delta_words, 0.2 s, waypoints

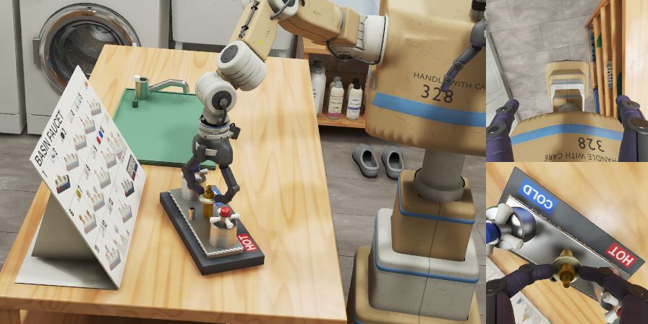R -3 867 1403, 0 100 0, 81 0 -59, 29, tips 0 -24 130, 0 21 130. L 529 624 1490, 0 100 0, -99 0 13, 126, tips 0 75 146, 0 -74 147. Base. Camera 1810, 4 48 87, 100 -8 0

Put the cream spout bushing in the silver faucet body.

R down 5 near 1 close 15t500515492i500479489 L right 0 B500500500
